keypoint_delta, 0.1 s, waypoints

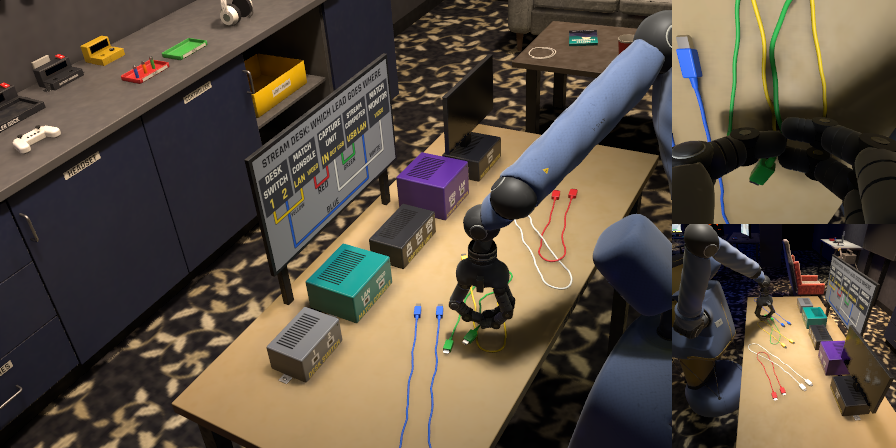R 174 1173 1254, -2 100 -3, 96 2 -27, 0, tips 0 -10 159, 15 7 161, -15 6 161. Base. Camera 2022, -7 57 82, 99 13 0

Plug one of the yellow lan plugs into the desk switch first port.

R557502498507501498507500499t500507495i500493496m500493496 B500501500
